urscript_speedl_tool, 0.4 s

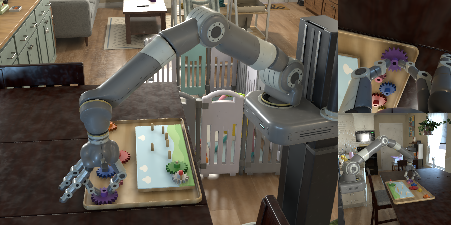R -209 806 1078, 0 100 0, -97 0 -24, 18, tips 0 -23 175, 30 119 162, 0 18 177, -30 120 161. Base. Camera 845, 0 45 89, 100 1 0

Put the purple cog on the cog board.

speedl(in_tool([-0.004, -0.008, -0.097, 0.00, 0.00, 0.00]), a=5)
rq_move(252)
set_thumb([0.000, 0.004, -0.001])
set_index([0.000, -0.020, 0.015])
set_middle([0.000, -0.005, -0.003])
set_ring([0.000, -0.023, 0.016])
set_base([0.000, 0.000, 0.000])
